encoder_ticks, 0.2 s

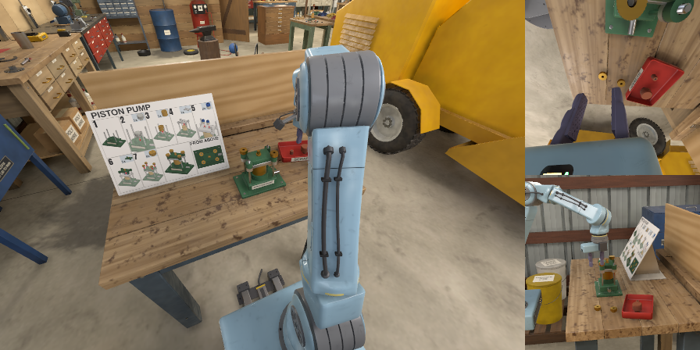R joints 8 20 -19 93 -16 80 20, 505 -187 184, 0 0 -100, 95 30 0, 38. Torso joints 381. Base. Camera 16 153 573, 67 -28 -69, -38 -92 0
2145,2272,1829,3111,1869,2962,2281,38,381,0,0,2048

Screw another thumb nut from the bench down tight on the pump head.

2214,2275,1874,3108,1851,2955,2007,38,381,0,0,2048
